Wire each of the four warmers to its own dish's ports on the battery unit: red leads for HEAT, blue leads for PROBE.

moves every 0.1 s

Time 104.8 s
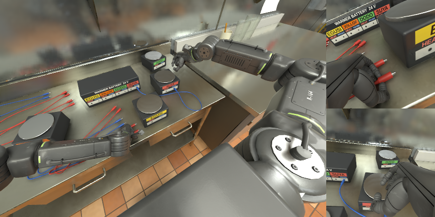C552 R516587384446584492483498598010t515523590i514555592m505536562r492534555l482533550e600552313 L466640318529594519554500416004t515472590i515449591m505464562r492466556l482467550e402571260 E470551

L500499499i501505500
L500497499t500502500i500502500
L500493498t500498499i501504498m500500498r500500498l500500498
L500487498t501495497i501505496m500500497l501500498
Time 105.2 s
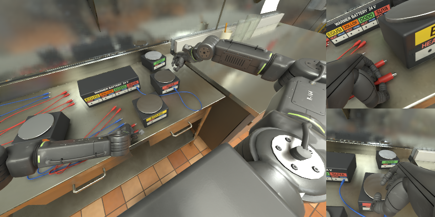C552 R516587383446584492483498598010t515523590i514555592m505536562r492534555l482533550e600552312 L466639318529594518554500416003t514473590i515451591m505464561r492466555l482467549e402571260 E470551

L500480498t500497498i500502498r500500497
L499473499t500497499i500503500m500500497l501500498
L499470499i500503500r500500498e495480501
L500476499m500500497r500500498l500500498
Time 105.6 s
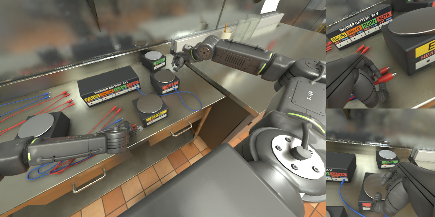C552 R516587383446584492483498598010t515523590i514555592m505536562r492534555l482533550e600552312 L466631318529594519554500416003t514472590i515451592m505463558r492466552l483467547e401567260 E470551

Lt501496499i501504498r500500498l500500498
hold
Lm500499498r500499498l500499499
hold
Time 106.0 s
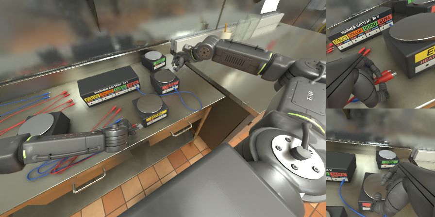C552 R516587383446584492483498598010t515523590i514555592m505536562r492534555l482533550e600552312 L466629318529594518554500416002t515472590i516451592m505463555r492466550l482467545e400564260 E470551

hold
L495485498505499497500
L489470498511498493500
L483452498517496488500e472492469
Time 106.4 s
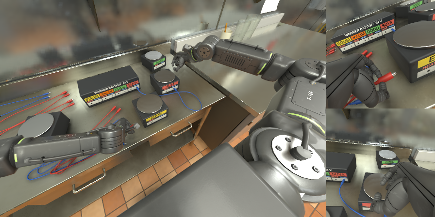C552 R516587383446584492483498598010t515523590i514555592m505536562r492534555l482533550e600552312 L464624318532591525555503417003t515472590i516451592m505462555r492465549l482466545e398564258 E470551

L479440498522495485500r499499499l500499499e469490462
L478432498524493484500t501495498i501505498e469488460
L477427498525492485500t501494498i501506497m500500499r500499498l500499498e475490462
L477425498525491487500t501493497i501507497e479490465
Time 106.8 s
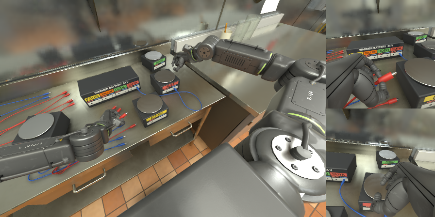C552 R516587384446584492483498598010t515523590i514555592m505536562r492534555l482533550e600552313 L458602319543576548563513423002t515472590i516451592m505462554r492464548l482465544e389560247 E470551

L478425498525491488500t501492497i501507496m500500498e483489469
L477425498525490490500i501508496e486489473
L478424498526490491500e490490478
L478424498526490492500e491489481
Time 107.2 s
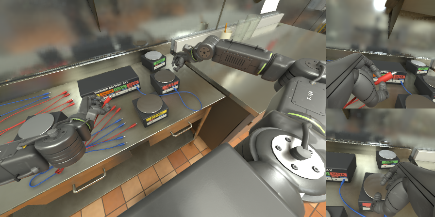C552 R516587384446584492483498598010t515523590i514555592m505536562r492534555l482533550e600552313 L451578320544555571572525435002t515472590i515451592m505462553r492464547l482465543e384557238 E470551

L478424498526490493500t501492496e494489485
L479425498527491493500e494490486
L480424499527492493500
L481425499528493493500e497506493
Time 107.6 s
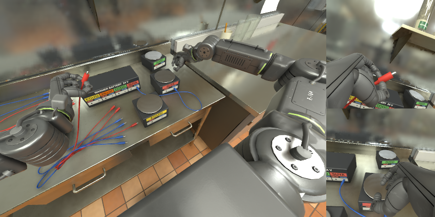C552 R516587384446584492483498598010t515523590i514555592m505536562r492534555l482533550e600552313 L445557320541533585579534449002t515471590i515451592m505462553r492464547l482465543e381553233 E470551

L481424499528494493500e501522499
L480424499527496494500e500522499
L479423498524497494500e501510501
L479422498520498495500e499493500
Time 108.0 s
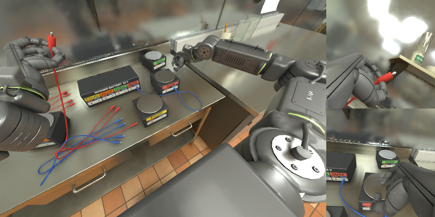C552 R516587384446584492483498598010t515523590i514555592m505536562r492534555l482533550e600552312 L438529321538503593584540464002t515471590i515451592m505462553r492464547l482465543e381557232 E470551

L480421498516499495500e499480501
L481419498512500496500e500470500
L481419498508501496500e500467499
L482418498506503495500e501466499
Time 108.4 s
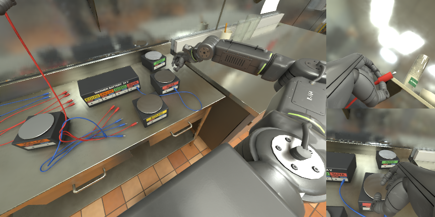C552 R516587384446584492483498598010t515523590i514555592m505536562r492534555l482533550e600552312 L433507321537491592586541469002t515471590i515451592m505462553r492464547l482465543e381549232 E470551

L483418497506505493500e504466501
L484418497506507491500e506466503
L484419497507508491500e508469506
L485418497507508490500e510470510
